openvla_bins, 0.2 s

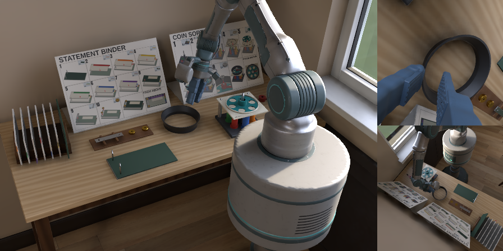R 9 -100 1822, -27 92 29, -55 10 -83, 24. Base. Camera 1076, 3 -81 -59

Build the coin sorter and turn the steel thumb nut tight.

129 134 134 128 128 128 67 128 128 128
